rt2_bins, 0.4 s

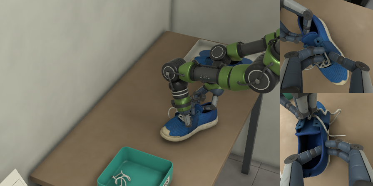R 485 15 54, 37 55 -75, 83 -56 -1, 1, tips 0 -11 128, 12 5 130, -12 8 131. L 483 107 79, -14 -43 -89, -40 85 -35, 10, tips 0 14 129, 12 -13 130, -12 -13 131. Base. Camera 23 1438 1213, 37 -72 -59, -89 -45 -1

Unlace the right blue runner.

0 128 128 128 128 128 128 255 128 128 128 128 128 128 128 128 128 128 128 128 128 128 128 255 128 121 128 128 134 128 128 134 128 128 128 128
